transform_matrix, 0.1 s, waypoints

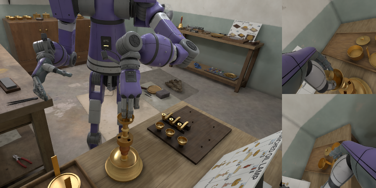R 395 -120 1044, 44 85 -29, 78 -52 -35, 96, tips 15 -12 123, 21 106 124, 4 106 125, -13 107 122. L 498 148 1014, -1 0 -100, -98 -19 1, 21, tips 16 -28 124, 23 -65 125, 6 -63 125, -10 -41 63. Base. Camera 1003 184 1365, -87 1 -49, -2 100 7
right matrix: 0.455 0.775 0.438 0.395 0.073 -0.523 0.849 -0.120 0.887 -0.355 -0.295 1.044; gripper: 0.096; thumb: 0.015 -0.012 0.123; index: 0.021 0.106 0.124; middle: 0.004 0.106 0.125; ring: -0.013 0.107 0.122
left matrix: 0.188 -0.982 -0.006 0.498 -0.982 -0.189 0.004 0.148 -0.005 0.005 -1.000 1.014; gripper: 0.021; thumb: 0.016 -0.028 0.124; index: 0.023 -0.065 0.125; middle: 0.006 -0.063 0.125; ring: -0.010 -0.041 0.063
base: 0.000 0.000 0.000

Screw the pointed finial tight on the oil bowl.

right matrix: 0.456 0.775 0.438 0.395 0.073 -0.523 0.849 -0.119 0.887 -0.355 -0.295 1.044
left matrix: -0.596 -0.803 -0.005 0.498 -0.803 0.596 0.004 0.146 -0.001 0.006 -1.000 1.014; gripper: 0.005; thumb: 0.015 -0.038 0.122; index: 0.023 -0.062 0.124; middle: 0.006 -0.059 0.123; ring: -0.010 -0.041 0.059
